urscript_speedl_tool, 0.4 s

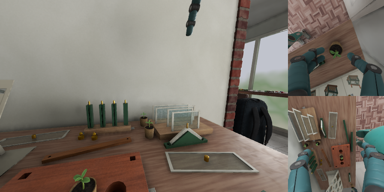R 144 -154 234, 1 100 0, 13 0 -99, 126, tips 0 -75 146, 12 74 147, -12 74 147. L -666 166 -86, 0 100 0, -95 1 31, 58, tips 0 38 145, 12 -37 146, -12 -37 146. Base. Head -22 8. Camera 247, 0 14 99, 100 0 0

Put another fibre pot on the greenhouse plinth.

speedl(in_tool([0.000, 0.000, 0.000, 0.00, 0.00, 0.00]), a=5) # right
rq_move(0) # right
set_thumb([0.000, 0.000, 0.000]) # right
set_index([0.000, 0.000, 0.000]) # right
set_middle([0.000, 0.000, 0.000]) # right
speedl(in_tool([0.002, 0.000, 0.079, -0.01, -0.01, 0.01]), a=5) # left
rq_move(148) # left
set_thumb([0.000, -0.008, 0.001]) # left
set_index([0.000, 0.004, 0.000]) # left
set_middle([0.000, 0.004, 0.000]) # left
set_base([0.000, 0.000, 0.000])
set_head([0.00, 0.00])
